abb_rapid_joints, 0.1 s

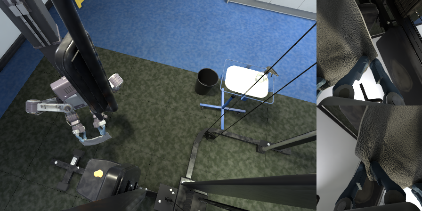R joints 156 20 67 119 65 1 -37, 421 -82 243, 83 6 -55, -43 71 -56, 4. L joints 158 15 66 116 63 0 -36, 421 57 244, 83 -6 -55, 43 71 56, 4. Torso joints 45. Base. Camera 868 274 1526, -37 17 -92, 36 93 3
T_ROB_R: MoveAbsJ [156.4,19.6,67.3,119.0,65.2,1.4,-37.5], vmax, fine, tool0;
T_ROB_R: g_MoveTo 4.2;
T_ROB_L: MoveAbsJ [157.5,14.7,66.3,116.3,63.1,-0.1,-35.6], vmax, fine, tool0;
T_ROB_L: g_MoveTo 3.7;
Set_torso [45.0];
Set_base [0.0,0.0,0.0];

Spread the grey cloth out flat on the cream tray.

T_ROB_R: g_MoveTo 5.6;
T_ROB_L: MoveAbsJ [157.5,14.7,66.3,116.2,63.1,-0.1,-35.6], vmax, fine, tool0;
T_ROB_L: g_MoveTo 6.3;
Set_base [-0.3,1.2,0.0];
